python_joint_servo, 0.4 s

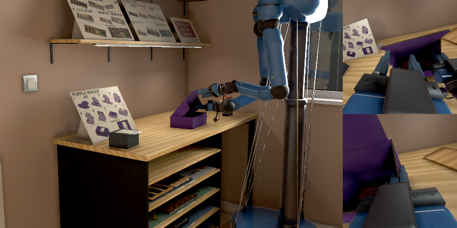R joints -32 -15 85 -100 -52 114, 486 -166 111, 94 -32 -7, -33 -94 -4, 6. L joints -44 -21 117 -52 -34 28, 449 0 218, 93 -27 -25, -36 -83 -43, 53. Torso joints 845. Base. Camera 279 2450 493, 14 -98 -16, -99 -15 1
right.servo_j([-0.558, -0.257, 1.487, -1.753, -0.905, 1.991])
right.gripper.move(0.006)
left.servo_j([-0.764, -0.366, 2.047, -0.908, -0.599, 0.488])
left.gripper.move(0.053)
torso.move(0.845)
base.move(0.000, 0.000, 0.000)

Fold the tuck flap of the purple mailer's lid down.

right.servo_j([-0.558, -0.255, 1.481, -1.760, -0.909, 1.998])
right.gripper.move(0.000)
left.servo_j([-0.773, -0.213, 2.219, -0.496, -0.961, -0.360])
